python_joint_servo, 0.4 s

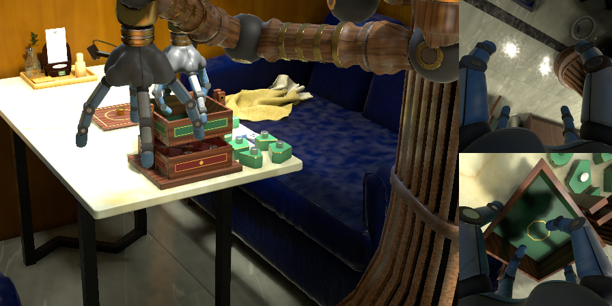R joints 87 100 -104 128 89 -73 -69, 478 -463 178, 0 0 -100, -33 94 0, 194, tips 0 -94 179, 42 0 179, 0 119 174, -42 0 179. L joints -51 81 66 106 -88 -115 38, 652 184 358, 0 0 -100, 0 -100 0, 195, tips 0 110 179, 110 0 179, 0 -110 179, -110 0 179. Torso joints 240. Base. Camera 773 1525 895, -20 -90 -39, -98 20 2
right.servo_j([1.512, 1.751, -1.818, 2.230, 1.559, -1.269, -1.206])
right.gripper.move(0.194)
right.move_thumb(0.000, -0.094, 0.179)
right.move_index(0.042, 0.000, 0.179)
right.move_middle(0.000, 0.119, 0.174)
right.move_ring(-0.042, 0.000, 0.179)
left.servo_j([-0.898, 1.420, 1.151, 1.853, -1.533, -2.013, 0.657])
left.gripper.move(0.195)
left.move_thumb(0.000, 0.110, 0.179)
left.move_index(0.110, 0.000, 0.179)
left.move_middle(0.000, -0.110, 0.179)
left.move_ring(-0.110, 0.000, 0.179)
torso.move(0.240)
base.move(0.000, 0.000, 0.000)

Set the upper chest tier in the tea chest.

right.servo_j([1.504, 1.724, -1.859, 2.225, 1.511, -1.250, -1.194])
right.gripper.move(0.179)
right.move_thumb(0.000, -0.075, 0.181)
right.move_middle(0.000, 0.094, 0.182)
